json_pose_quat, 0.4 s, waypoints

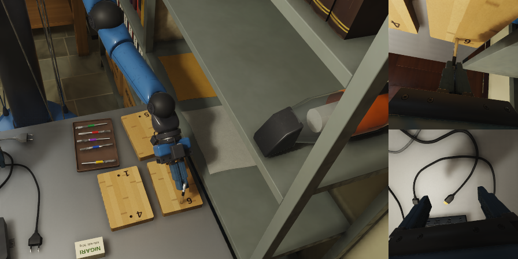R 558 -162 99, 0 0 -100, 0 100 0, 94. L 793 317 95, 77 0 -64, 0 100 0, 7. Camera 1306 -16 1035, -55 36 -76, 42 90 12
{"right": {"position": [0.558, -0.162, 0.099], "rotation": [0.000, 0.000, -1.000, 0.000], "gripper": 0.094}, "left": {"position": [0.793, 0.317, 0.095], "rotation": [0.423, -0.002, 0.906, 0.002], "gripper": 0.007}}

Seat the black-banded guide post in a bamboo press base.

{"left": {"position": [0.793, 0.317, 0.091], "rotation": [0.418, -0.005, 0.909, 0.001], "gripper": 0.000}}
